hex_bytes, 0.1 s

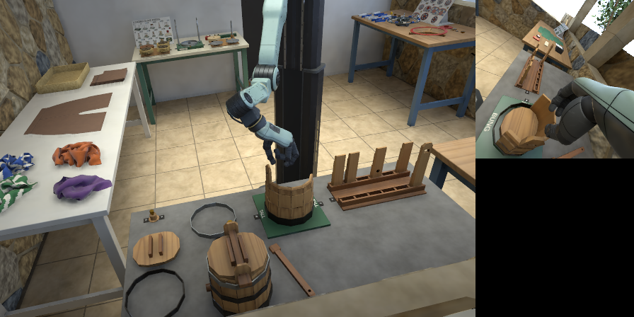R 97 670 963, 1 100 1, 99 -1 -14, 28, tips 19 33 148, 31 80 149, 8 80 150, -13 48 79. Base. Camera 935, -4 56 83, 100 8 0

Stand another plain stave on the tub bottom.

83687880480A7FF8DDC18800800800800800800800800800800800800800800800
